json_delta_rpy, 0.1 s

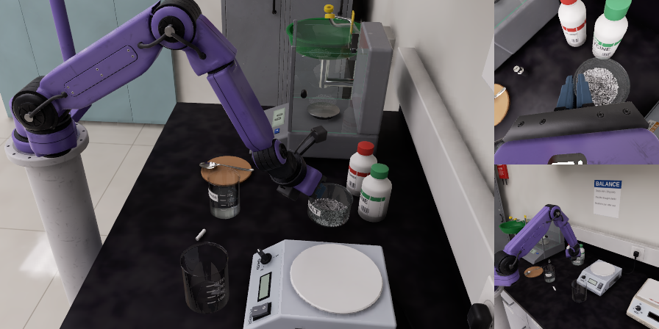R 569 7 86, 43 55 -72, 79 -62 0, 9. Camera 515 -806 686, -9 83 -56, 99 11 -1

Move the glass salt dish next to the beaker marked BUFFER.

{"arm": {"position": {"x": -13.0, "y": 9.5, "z": -6.0}, "rotation": {"roll": 0.0, "pitch": 0.0, "yaw": 1.2}, "grip": 0.00}}
